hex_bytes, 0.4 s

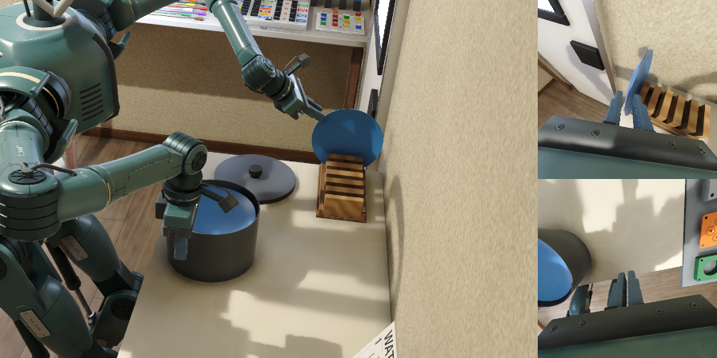R -86 897 1076, -1 100 0, -8 0 -100, 5. L 194 907 1645, 74 60 29, 22 20 -96, 18. Base. Camera 1081, 5 56 83, 100 -8 0

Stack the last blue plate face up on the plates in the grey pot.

800800800800800800EEA8007FB86E7FF80F827D5C800800800
